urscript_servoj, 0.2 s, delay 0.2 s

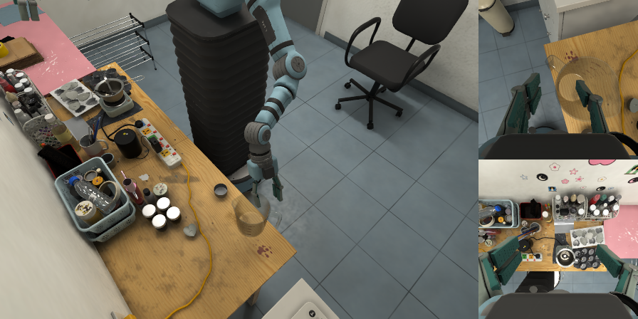R joints 85 0 46 0 -111 0, 612 -212 532, 33 0 -94, 0 -100 0, 120. L joints 2 51 68 27 -63 66, 322 634 163, 15 45 -88, 96 -27 3, 62. Torso joints 487. Camera 668 895 976, -38 -44 -82, -76 65 0
servoj([1.4785, 0.0001, 0.7957, -0.0005, -1.9346, 0.0012]) # right
rq_move(0) # right
servoj([0.0327, 0.8897, 1.1825, 0.4699, -1.0940, 1.1517]) # left
rq_move(124) # left
set_torso([0.487])

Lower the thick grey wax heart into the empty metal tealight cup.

servoj([1.4785, 0.0003, 0.7953, -0.0003, -1.9335, 0.0010]) # right
servoj([-0.0631, 1.1409, 1.4548, 0.6873, -1.2650, 1.2758]) # left
